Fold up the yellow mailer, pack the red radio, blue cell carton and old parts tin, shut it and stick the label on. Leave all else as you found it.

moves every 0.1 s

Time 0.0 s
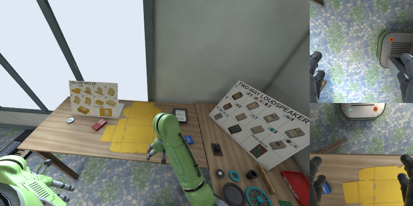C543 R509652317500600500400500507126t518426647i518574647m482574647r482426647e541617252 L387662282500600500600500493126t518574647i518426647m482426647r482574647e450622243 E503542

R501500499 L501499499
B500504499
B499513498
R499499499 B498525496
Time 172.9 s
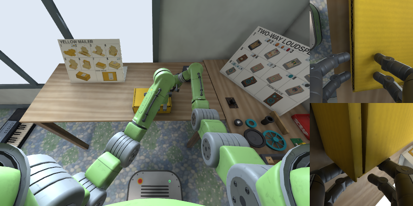C556 R516662394434573517426433500020t518482646i518518646m482518647r482482647e551618306 L508650351500598520499480598038t518528646i518474645m482474646r482529646e469615276 E500555

L500507498i500494501r500505501
L499503499
L499501499r500504501
Lr500504501
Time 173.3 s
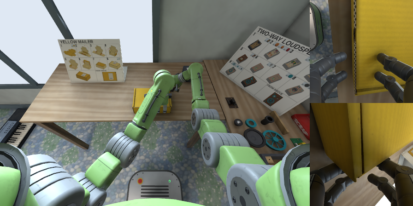C556 R516662394434573517426433500020t518482646i518518646m482518647r482482647e551618306 L508653350500598518499482598049t518533647i518468647m482468646r482532646e469616276 E500555

Lr500504501
L499501500
Lr500505501
R501498500t500499500i500501500m500501500r500499500 L499500500t500497500i500503500m500502500r500500501
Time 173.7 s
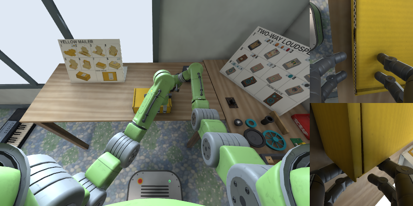C556 R516662394434573517426433500020t518482646i518518646m482518647r482482647e551618307 L508653350500598518500482598049t518533647i518467647m482467646r482532646e469616277 E500555

R509491503 L499494500t500492500i500508500m500508500r500493501
R520483507 L498487501499500500500t500488500i500512500m500512500r500489500
R530477510500504500500 L493480504499500498500t500488500i500512500m500512500r500488500
R537475511500510500500 L485476509499500495500t500488500i500512500m500512500r500487500
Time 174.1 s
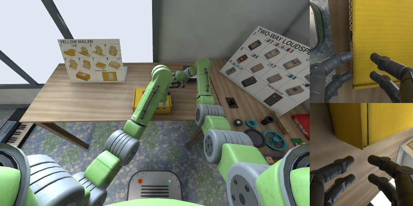C556 R526655398435573520426433503022t518481646i518519646m482519647r482481647e555614308 L506647351502599517499483599025t518520647i518479647m482478646r482522647e469613277 E500555

R540482506501521501500 L472476518498500489500t500496499i500506499m500505499r500494499
R539490501502532502500 L460479527497501485500t500485494i500522491m500521492r500478491
R537497498505538504500 L454482532497501483500t500498500i500503500m500503500r500497500
R536499497508542506500 L453484533497501483500t500492498i500512496m500511496r500488496
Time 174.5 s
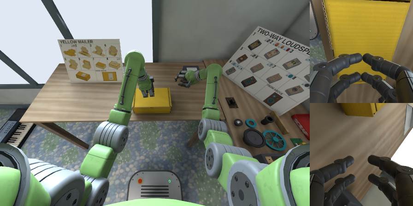C556 R544651400450569552438429534022t518481646i518519646m482519647r482481647e559625297 L490638364525596512497488599002t518510644i518492644m482491644r482508644e460608285 E500555

R535501496511542508500 L460487527497500486500t500485493i500521489m500521489r500478489
R536500497514541510500 L470490519498500489500t500503502i500494503m500496503r500505503
R537500497516539513500 L484494509500500494500i500490504r500509504
R536501497517536515500 Lt500507503m500492504
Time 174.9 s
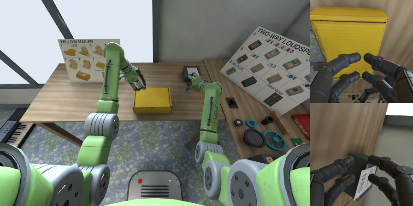C556 R560651400478552582472416546022t518481646i518519646m482519647r482481647e556639275 L480635371538592509496492600003t518511646i518491645m482490645r482509645e452603293 E500555

R531501497516529514500
R523500498512521511500 Lm500498500
R512500499507512506500 L500500500
hold
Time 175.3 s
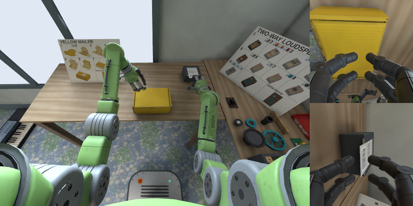C556 R571651400500535594500406535022t518481646i518519646m482519647r482481647e553643267 L480635372537592509496491600012t518514647i518486646m482486647r482514647e452603293 E500555

R499500499
hold
hold
hold
L500499498
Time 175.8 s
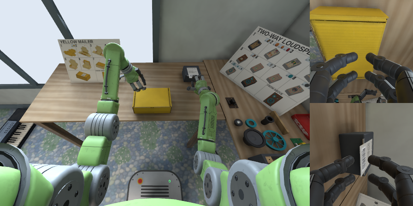C556 R570651400500534594500406534022t518481646i518519646m482519647r482481647e553643267 L480635372537592510496491600012t518514647i518486646m482486646r482514647e452603293 E500555

L500500498
hold
hold
hold
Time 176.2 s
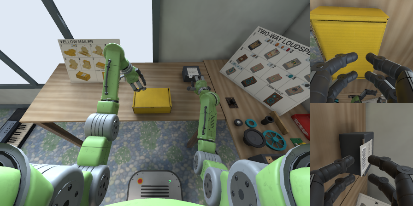C556 R570651400500534594500406534022t518481646i518519646m482519647r482481647e553643267 L480635371537592509496491600012t518514647i518486646m482486647r482514647e452604293 E500555

R501501503
R501503508
R501504512
R501505513
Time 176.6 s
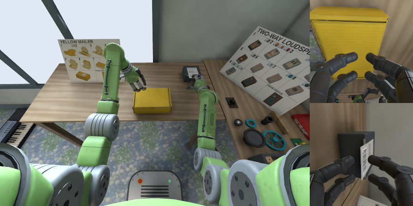C556 R571653404500535594500406535022t518481646i518519646m482519647r482481647e554642270 L480635371537592509496491600012t518514647i518486646m482486646r482514647e452604293 E500555

R501504512
R500503510
R500502508
R500501505
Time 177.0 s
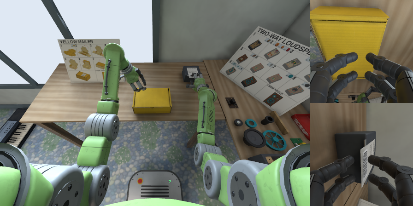C556 R571654409500534594500406534022t518481646i518519646m482519647r482481647e554640274 L480635371537592510496491600012t518514647i518486646m482486647r482514647e452604293 E500555

hold
R500499500
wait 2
Rt500502500i500498500m500497500r500503500
Rt500505500i500495500m500495500r500506500
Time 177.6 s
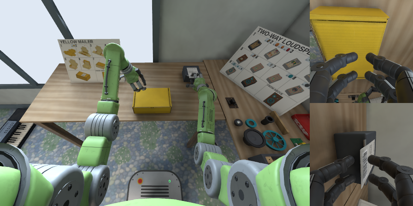C556 R571654409500534594500406534021t518482646i518518646m482518647r482482647e555640275 L480635371537592509496491600012t518514647i518486646m482486647r482514647e452604293 E500555

Rm500495500
Rt500505500i500495500m500495500r500506500
Rt500505500i500495500m500495500r500506500
Ri500495500m500495500r500506500
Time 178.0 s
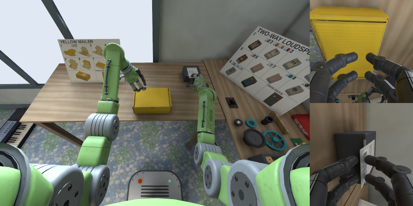C556 R571654409500534594500406534008t518488646i518512647m482512647r482489647e555640275 L480635371537592509496491600012t518514647i518486646m482486647r482514647e452604293 E500555

Rt500504500i500495500m500495500r500506500
Rt500504500i500495500m500495500r500506500
Rt500504500i500495500m500495500
Rt500505500i500495500m500498500
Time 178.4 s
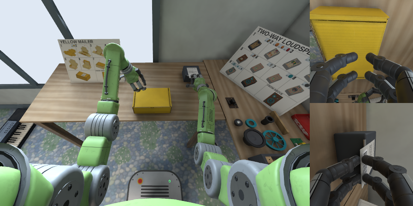C556 R571654409500534594500406534000t518492647i518508647m482509647r482493648e555640275 L480635371537592509496491600012t518514647i518486646m482486647r482514647e452604293 E500555

Rt500506497i500490495m500490495r500511494
Rt500518490i500473483m500472483r500529482
Rt500528480i500459467m500458467r500543465
Rt500529479i500457464m500456464r500545462
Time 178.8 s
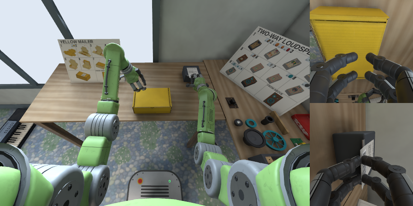C556 R571654409500534594500406534000t518495645i518506646m482506646r482495646e555640275 L480635371537592509496491600012t518514647i518486646m482486647r482514647e452604293 E500555

Ri500458465
Ri500458466m500458466r500543464
Rr500542464
hold
R499499497499499500500
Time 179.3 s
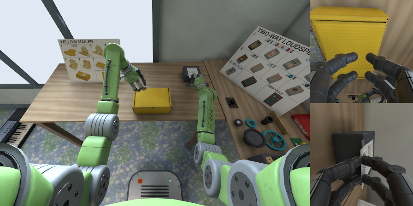C556 R571654409500534594500406534000t518496645i518506645m482506645r482496646e555640275 L480635371537592509496491600012t518514647i518486646m482486646r482514647e452604293 E500555

R499495498497499500500
R499491498496500499500
R499486497495500499500
R500483497495500500500
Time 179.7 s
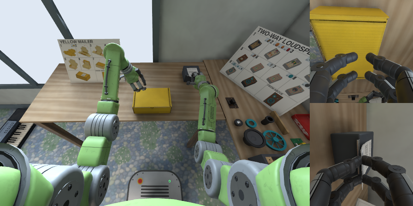C556 R571650409500540592499408540000t518496645i518506645m482506645r482496646e555639276 L480635371537592509496491600012t518514647i518486646m482486646r482514647e452604293 E500555

R500482499495500500500
R500484500495500500500
R500487500495500500500
R499490500496500500500
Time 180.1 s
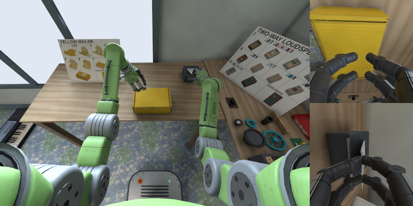C556 R571644409500546589500411546000t518496644i518506645m482506645r482496646e556636280 L480635371537592509496491600012t518514647i518486646m482486647r482514647e452604293 E500555

R499495499
hold
hold
hold
R500491497501500500500
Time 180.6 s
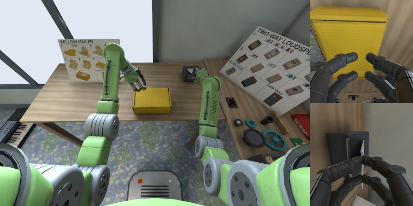C556 R571643409500547588500412547000t518496644i518506645m482506645r482496646e556636281 L480635371537592509496491600012t518514647i518486646m482486646r482514647e452604293 E500555

R499482494502500500500
R497476490503500500500
R492473486504500500500
R481478481503500500500
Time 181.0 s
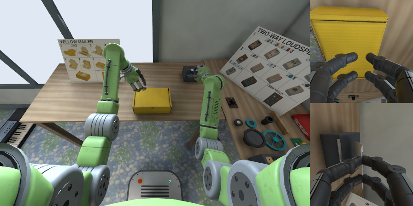C556 R570634405500543590500410543000t518496644i518506645m482506645r482496646e555636278 L480635371537592509496491600012t518514647i518486646m482486647r482514647e452604293 E500555

R471487476502500500500
R463493473502500500500
R458497471502500500500
R457498470502499500500
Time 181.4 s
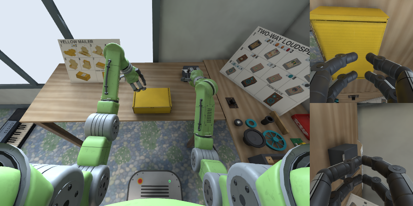C556 R554630394500541591500409541000t518496644i518506645m482506645r482496646e549640268 L480635371537592509496491600012t518514647i518486646m482486647r482514647e452604293 E500555

R457498469502499500500
R456498469
R456498470501500500500
R457499470502500500500
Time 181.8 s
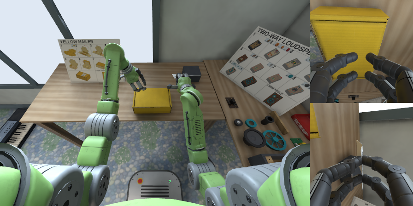C556 R535629381500539592499408539000t518496644i518506645m482506645r482496646e545643256 L480635372537592509496491600012t518514647i518486646m482486647r482514647e452604293 E500555

R457499470
R457498469502499500500
R457498469
R458499470501500501500
